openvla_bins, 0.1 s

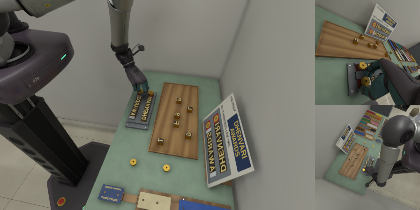R -84 -75 831, -1 68 73, 68 54 -50, 31, tips 15 24 124, 24 70 126, 6 70 125, -10 40 63, -22 40 57. Base. Camera 610, 1 -68 -73

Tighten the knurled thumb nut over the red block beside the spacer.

128 128 128 128 100 98 83 128 128 128 128 128 128 128 128 128 128 128 128 128 128 128 128 128 128
